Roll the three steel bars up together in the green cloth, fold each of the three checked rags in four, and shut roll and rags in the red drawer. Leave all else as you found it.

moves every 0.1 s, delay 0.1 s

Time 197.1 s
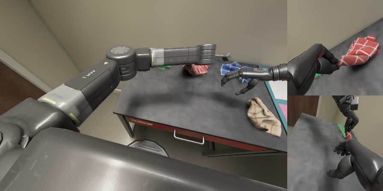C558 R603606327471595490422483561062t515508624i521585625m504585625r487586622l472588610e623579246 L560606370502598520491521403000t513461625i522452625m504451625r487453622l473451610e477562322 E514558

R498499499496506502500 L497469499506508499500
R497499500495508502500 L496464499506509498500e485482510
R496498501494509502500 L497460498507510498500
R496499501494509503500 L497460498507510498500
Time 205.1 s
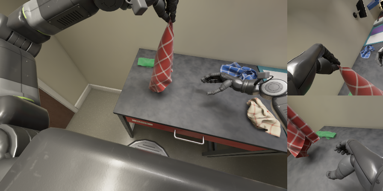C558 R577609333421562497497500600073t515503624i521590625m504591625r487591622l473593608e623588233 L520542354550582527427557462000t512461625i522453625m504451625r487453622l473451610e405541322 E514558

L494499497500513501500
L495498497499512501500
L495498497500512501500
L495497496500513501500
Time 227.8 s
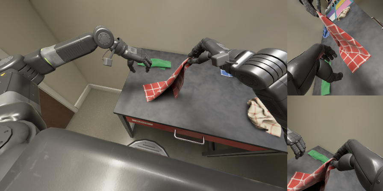C558 R542570338462583541499455589000t514538625i517550625m504550627r487547622l472549609e618581258 L492599350515598511401515500052t515487624i521420625m504420625r487419622l473417609e394564312 E514558

hold
hold
hold
hold
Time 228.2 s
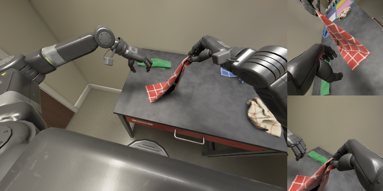C558 R542569338462583541498455589000t514538625i517550625m504550627r487547622l472549609e618581259 L493599350515598510401515500052t515487624i521420625m504420625r487419622l473417609e394564312 E514558

hold
L501500499
hold
hold
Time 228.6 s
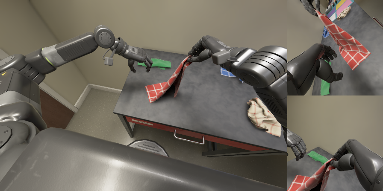C558 R542569338462583541498455589000t514538625i517550625m504550627r487547622l472549609e618581259 L493599350515598510401515500052t515487624i521420625m504420625r487419622l473417609e394564312 E514558

hold
hold
hold
hold
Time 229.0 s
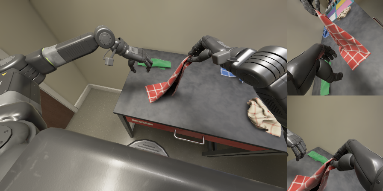C558 R542569338462583541498455589000t514538625i517550625m504550627r487547622l472549609e618581259 L493599350515598510401515500052t515487624i521420625m504420625r487419622l473417609e394564312 E514558

hold
hold
hold
hold
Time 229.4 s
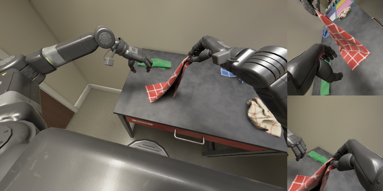C558 R542569338462583541498455589000t514538625i517550625m504550627r487547622l472549609e618581259 L493599350515598510401515500052t515487624i521420625m504420625r487419622l473417609e394564312 E514558

R499495500 L497499500497498499500
R498490501501500500500 L494500501493496498500
R496484502502500500500 L490501503489492498500
R496481503 L488501503487491497500
R495479503502499500500 L488501503486490497500
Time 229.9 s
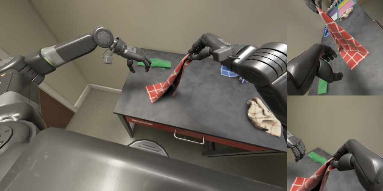C558 R541566339462582542499454589000t514538625i517550625m504550627r487547622l472549609e617580261 L491599351516599504402516494052t515487624i521420625m504420625r487419622l473417609e393564311 E514558

R495480503502499500500 L488502504485489497500
R495481502502499500500 L489502504485489497500
R496481502502500500500 L490502504485489497500
R497482502502500500500 L491501503486489497500
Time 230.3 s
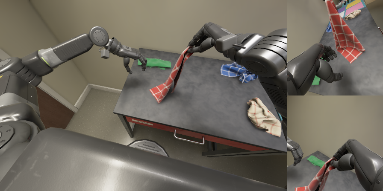C558 R540559341462582544498452588000t514538625i517550625m504550627r487547622l472549609e616577266 L487600352521597487404517477052t515487624i521420625m504420625r487419622l473417609e391565309 E514558

R497483501503500500500 L491502502486489497500
R497485501 L492502502486489496500
R497486500502499500500 L493503502486489496500
R497488500502499501500 L494502502487489494500
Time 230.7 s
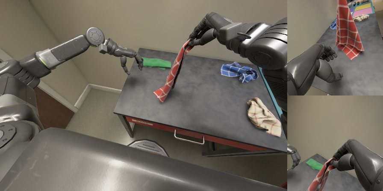C558 R538553342462580546497449586000t514538625i517550625m504550627r487547622l472549609e614575270 L484601352528592473410516460052t515487624i521420625m504420625r487419622l473417609e390566307 E514558

R498488499 L494503502487489493500
R498488499 L495503501488488492500
R498488499501500500500 L495503501488488493500
R498489499 L495503501489487493500e490499490
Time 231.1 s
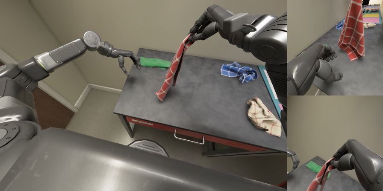C558 R537549342461579547497448585000t514538625i517550625m504550627r487547622l472549609e613573272 L482602353540584463418515445052t515487624i521420625m504420625r487419622l473417609e387568305 E514558

R498489499502500500500 L495502501489488492500e491501490
R498490499 L495503500489488492500e492503490
R498490499 L496503500488488492500e493504490
R499491499501500500500 L497503500488488493500
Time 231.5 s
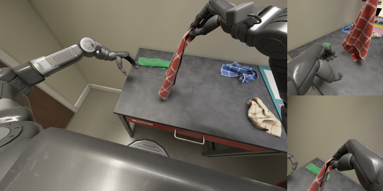C558 R536545342461578548497447585000t514538625i517550625m504550627r487547622l472549609e613571274 L481603354554573459429514431052t515487624i521420625m504420625r487419622l473417609e384568301 E514558

R499491499 L497503500488487493500
R499492499502500500500 L497504500489488492500
R499492498 L497503500489488492500
R500494498 L498503500490489493500
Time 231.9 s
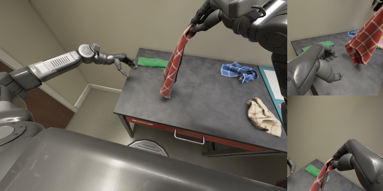C558 R536542343461578549497446584000t514538625i517550625m504550627r487547622l472549609e612569276 L480604354568561458443508418052t515487624i521420625m504420625r487419622l473417609e382569297 E514558

R500495498501500500500 L499502500491489494500
L500502499492491495500
L500501499494494496500
R501498499 L501500499497497498500
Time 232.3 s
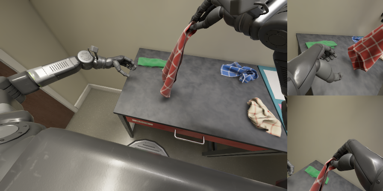C558 R535540343461577550497445583000t514538625i517550625m504550627r487547622l472549609e612569276 L479605355578549462455502411052t515487624i521420625m504420625r487419622l473417609e380570294 E514558

hold
hold
hold
hold
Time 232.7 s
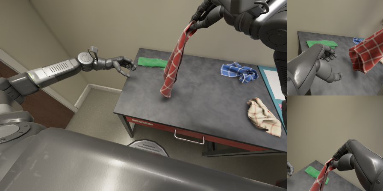C558 R535540343461577550497445583000t514538625i517550625m504550627r487547622l472549609e612568276 L480605355580547463458500409052t515487624i521420625m504420625r487419622l473417609e380571294 E514558

hold
R501499498
hold
hold
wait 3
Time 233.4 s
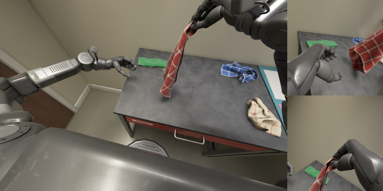C558 R536540342461577550497445583000t514538625i517550625m504550627r487547622l472549609e612568276 L480605355580547463457500410052t515487624i521420625m504420625r487419622l473417609e380571294 E514558

hold
hold
hold
hold
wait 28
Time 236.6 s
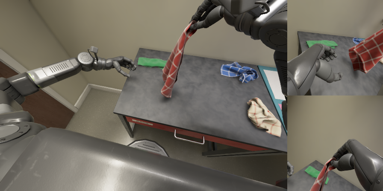C558 R536540342461577550497445583000t514538625i517550625m504550627r487547622l472549609e612568276 L480605355580547463457500410052t515487624i521420625m504420625r487419622l473417609e380571294 E514558

hold
hold
hold
hold
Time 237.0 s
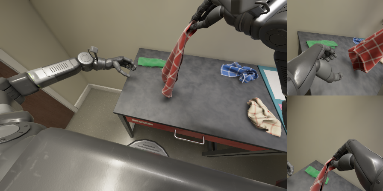C558 R536540342461577550497445583000t514538625i517550625m504550627r487547622l472549609e612568276 L480605355580547463457500410052t515487624i521420625m504420625r487419622l473417609e380571294 E514558

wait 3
R501499498501498500500
R501499498501495500500
R501499499501491499500
R501499499501488499500
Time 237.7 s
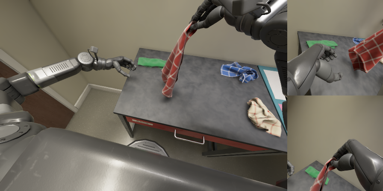C558 R535540342460577550495444583000t514538625i517550625m504550627r487547622l472549609e612569276 L480605355580547463457500410052t515487624i521420625m504420625r487419622l473417609e380571294 E514558

R501499499501487498500
R501499499501487499500 L501499499
R501498499501487499500
R500499499501487499500
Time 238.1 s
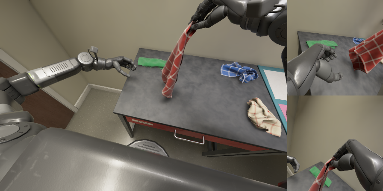C558 R535540342454578544481443580000t514538625i517550625m504550627r487547622l472549609e614569273 L480605355580547463457500410052t515487624i521420625m504420625r487419622l473417609e380571294 E514558

R500499499501487498500
R500499499500487498500
R501498499500487498500
R500498499501487499500
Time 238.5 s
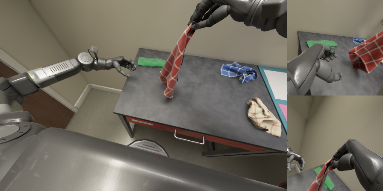C558 R535540342449578536466444575000t514538625i517550625m504550627r487547622l472549609e615569272 L480606355580547463457500410052t515487624i521420625m504420625r487419622l473417609e380571294 E514558

R500499499501487499500
R499500499501487499500
R500499499501487499500
R499499499501487499500
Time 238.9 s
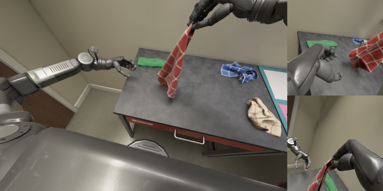C558 R534540342445579528453444568000t514538625i517550625m504550627r487547622l472549609e614569273 L480605355580547463457500410052t515487624i521420625m504420625r487419622l473417609e380571294 E514558

R500499499501487498500
R500499499500486498500
R500498499501486498500
R499498499501487498500
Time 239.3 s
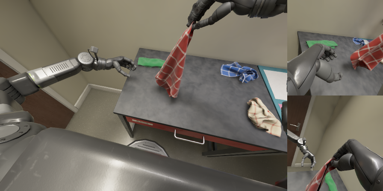C558 R534540342443580519441444558000t514538625i517550625m504550627r487547622l472549609e611570276 L480606355580547463457500410052t515487624i521420625m504420625r487419622l473417609e380571294 E514558

R499498499501487498500
R499499499500487498500
R500499499500487499500
R500499498501487499500
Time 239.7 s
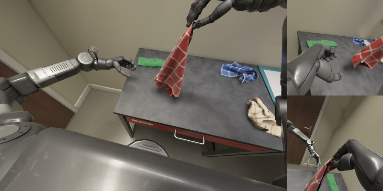C558 R533540341442581509430445546000t514538625i517550625m504550627r487547622l472549609e607569280 L480606355580547463457500410052t515487624i521420625m504420625r487419622l473417609e380571294 E514558

R499498498501487499500
R499499498501487498500
R499499499501488498500
R500499499501489498500
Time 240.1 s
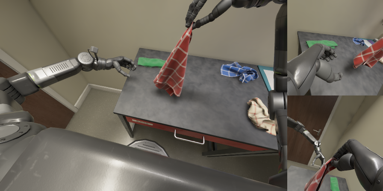C558 R533540341443582500423446533000t514538625i517550625m504550627r487547622l472549609e603567285 L480605355580547463457500410052t515487624i521420625m504420625r487419622l473417609e380571294 E514558

R500498499500492499500
R500499499500494499500
hold
hold
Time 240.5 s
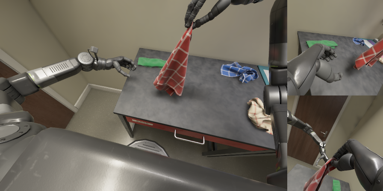C558 R533540341445583494418447524000t514538625i517550625m504550627r487547622l472549609e600565288 L480606355580547462457500410052t515487624i521420625m504420625r487419622l473417609e380571294 E514558

hold
hold
hold
hold
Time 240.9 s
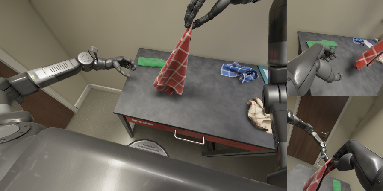C558 R533540341445583494418447523000t514538625i517550625m504550627r487547622l472549609e600565288 L480606355580547462457500410052t515487624i521420625m504420625r487419622l473417609e380571294 E514558

hold
hold
hold
hold
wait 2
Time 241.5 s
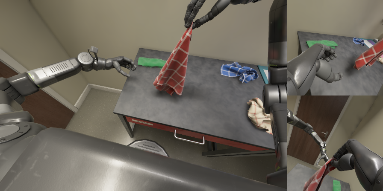C558 R533540341445583494418447523000t514538625i517550625m504550627r487547622l472549609e600565288 L480606355580547463457500410052t515487624i521420625m504420625r487419622l473417609e380571294 E514558

hold
hold
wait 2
L505498494500497499500t500494500i500506500m500505500r500506500l500506500
L510497488499493498500t500488500i500511500m500511500r500512500l500512500
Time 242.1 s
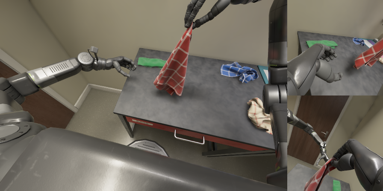C558 R533540341445583494418447523000t514538625i517550625m504550627r487547622l472549609e600565288 L480605355580547463458500409052t515487624i521420625m504420625r487419622l473418609e380571294 E514558

L516497481499488497500t500488500i500512500m500512500r500512500l500512500
L519497478499485496500t500497500i500501500m501500500r500505499l500504500
L519497480499486496500t501491498i500504499m500501499r500503499l500502500
L517496483499489496500t500498500i500502500m500502500l500501500
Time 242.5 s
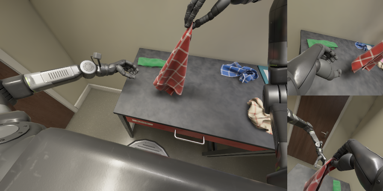C558 R533540341445583494418447523000t514538625i517550625m504550627r487547622l472549609e600565288 L486605349587543475472500404033t515477624i521429625m504429625r487431622l473429609e377568291 E514558

L515495486499491496500t500496499m500503500e504470517
L514496486500491496500t500503501i500498501m500499501r500500501e507470519
L517499483499488497500t500501500i500499500m500499500
L521499480499486496500t501493499i500504499m500502500
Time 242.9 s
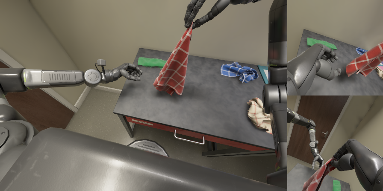C558 R533540341445583494418447523000t514538625i517550625m504550627r487547622l472549609e600565288 L492603344591538486485501401028t515474624i521431625m504430625r487432622l472430609e378558297 E514558

L524500478499485497500t500499500i500502500r500501500
L525500479500486497500t500495499i500503500m500502500
L524500481500487497500t499504501i500499501
L521500484500488497500
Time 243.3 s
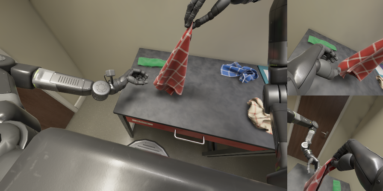C558 R533540341445583494418447523000t514538625i517550625m504550627r487547622l472549609e600565288 L500603338594534503503500400022t515470623i521434625m504432625r487432622l472430609e385556306 E514558

L517499487500490497500i500499500
L513498491500493498500
L507498495
hold
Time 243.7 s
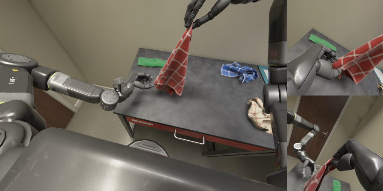C558 R533540341445583494418447523000t514538625i517550625m504550627r487547622l472549609e600565288 L506603334594531514515500401026t515474624i521433625m504432625r487432622l472430609e394562312 E514558

hold
L500499499
hold
L502499498
L505499498
L509500497
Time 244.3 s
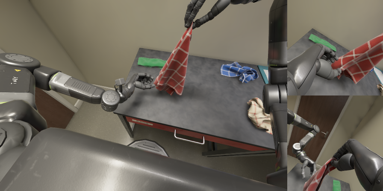C558 R533540341445583494418447523000t514538625i517550625m504550627r487547622l472549609e600565288 L507603334594531515515500401026t515474624i521433625m504432625r487432622l472430609e395563313 E514558

L512500496
L514500495e516503510
L514500495e517503510
L515500495
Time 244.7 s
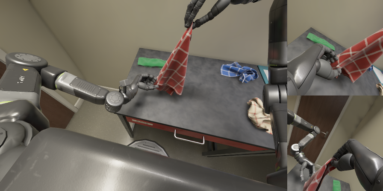C558 R533540341445583494418447523000t514538625i517550625m504550627r487547622l472549609e600565288 L511604333594531514515500401026t515474624i521433625m504432625r487432622l472430609e399564315 E514558

L514500495
L512499496
L508499497
L505500498
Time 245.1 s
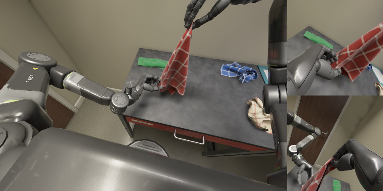C558 R533540341445583494418447523000t514538625i517550625m504550627r487547622l472549609e600565288 L516604331594531514515500401026t515474624i521433625m504432625r487432622l472430609e405566318 E514558

hold
hold
hold
hold
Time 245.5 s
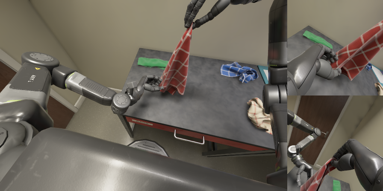C558 R533540341445583494418447523000t514538625i517550625m504550627r487547622l472549609e600565288 L517604331594531515515500401026t515474624i521433625m504432625r487432622l472430609e406567319 E514558

hold
hold
hold
hold
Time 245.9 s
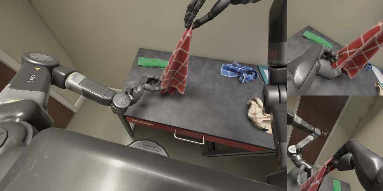C558 R533540341445583494418447523000t514538625i517550625m504550627r487547622l472549609e600565288 L517604331594531515515500401026t515474624i521433625m504432625r487432622l472430609e406567319 E514558

hold
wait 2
L501499499t500495500i500505500m500505500r500506500l500505500
hold
L502499498500499500500t500495500i500505500m500505500r500506499l500505500
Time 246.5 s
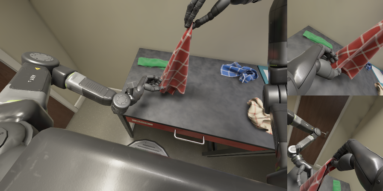C558 R533540341445583494418447523000t514538625i517550625m504550627r487547622l472549609e600565288 L517604331594531515515500401022t515472624i521435625m504435625r487435622l472432609e406567319 E514558

L503500498t500495500i500505500m500505500r500506499l500505500
L504500497500498500500t500496500i500505500m500505500r500506500l500505500
L504500498t500495500i500505500m500505500l500505500
L503500498t500495500i500505500m500505500r500505500l500505500
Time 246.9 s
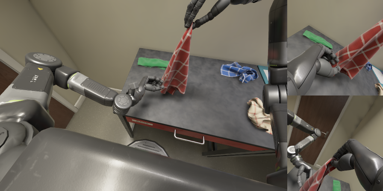C558 R533540341445583494418447523000t514538625i517550625m504550627r487547622l472549609e600565288 L518604331594531516517500401010t515466624i521441626m504441625r487443622l472439609e408568320 E514558

L503500498500499500500t500495500i500505500m500505500r500506500l500505500
L502500498t500495500i500506500m500505500r500506500l500505500
Lt500495500i500506500m500505500r500506500l500505500
L501500499t500494500i500506499m500505500r500505500l500505500
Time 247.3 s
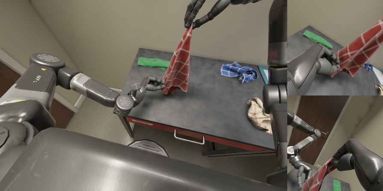C558 R533540341445583494418447523000t514538625i517550625m504550627r487547622l472549609e600565288 L519605331594531517518500402000t515461625i521447626m504447625r487449622l472445609e410569320 E514558

Lt500493499i500506498m500505499l501505500
L500499499t500492499m500505499l501504500
Lt501492497i499505498m500501499
Lt502486494i498508497m500503498
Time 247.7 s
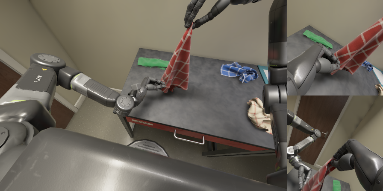C558 R533540341445583494418447523000t514538625i517550625m504550627r487547622l472549609e600565288 L519605331594531517518500402000t514459626i522450625m504451626r487453622l473450609e410569320 E514558

L500499499t503479490i498512495m501505497
Lt503479491i498513495
hold
hold
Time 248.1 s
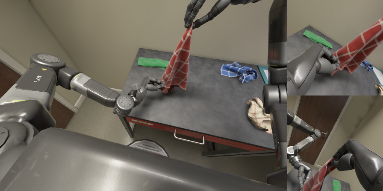C558 R533540341445583494418447523000t514538625i517550625m504550627r487547622l472549609e600565288 L519605331594531517518500402000t514456624i521449626m505451625r487453622l473451609e410569320 E514558

hold
hold
hold
hold
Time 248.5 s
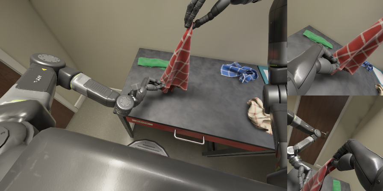C558 R533540341445583494418447523000t514538625i517550625m504550627r487547622l472549609e600565288 L519605331594531517518500402000t513456624i520450625m505451625r487453622l473451609e410569320 E514558

hold
L499499499
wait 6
L498499499500499500500
L495499499t503489495i500505498m500499499r500494500l498495501
L492500498t502507500i501489502m499489501r499485501l498487501
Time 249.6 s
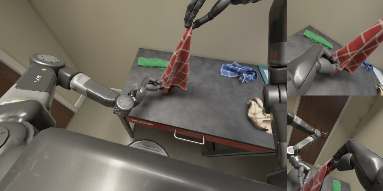C558 R533540341445583494418447523000t514538625i517550625m504550627r487547622l472549609e600565288 L519605331593531518519500402000t513456624i520450625m505451625r487453622l473451609e410569320 E514558

L491500498501499500500t502519501i501482501m499485501r499481501l499481500
L490500498t502519501m500483501r500481501l501482500
L490499499500499500500i500486499m500488499r501489499l501489499
L489499499500499500500i500493498l501494499
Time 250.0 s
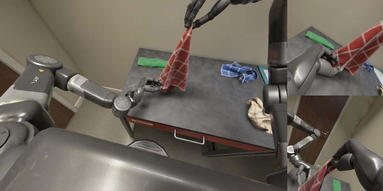C558 R533540341445583494418447523000t514538625i517550625m504550627r487547622l472549609e600565288 L516605330593531519520500402019t515471625i521437627m504437626r486435623l471433610e407569319 E514558

L490499498500499500500i500497499m500497500e493497497
L490500498e493498496
L491500498500499499500e494498497
L493500499e494498497
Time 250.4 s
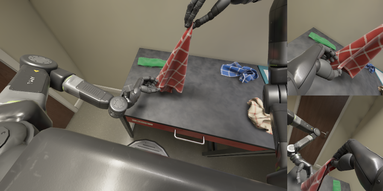C558 R533540341445583494418447523000t514538625i517550625m504550627r487547622l472549609e600565288 L512605330593531520521500402031t515476625i521430625m504430625r487430622l472427609e404568317 E514558

L495500499500499500500e496499498
hold
L499499498
hold
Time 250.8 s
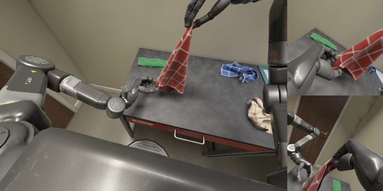C558 R533540341445583494418447523000t514538625i517550625m504550627r487547622l472549609e600565288 L510605330593531521522500402032t515477625i521430625m504430626r487430622l472427609e402568316 E514558

hold
hold
hold
hold
